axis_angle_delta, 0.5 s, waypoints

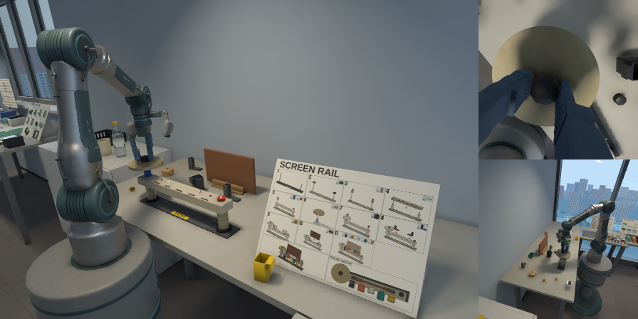R 316 278 196, 0 -1 -100, 84 -55 0, 32. Base. Camera -81 -910 588, 55 77 -34, 80 -60 -7

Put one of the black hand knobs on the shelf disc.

position: 0.4 0.5 0.0; rotation: 0.01 0.02 1.00 18.8; gripper: 4.7
base: 0.0 0.1 0.0
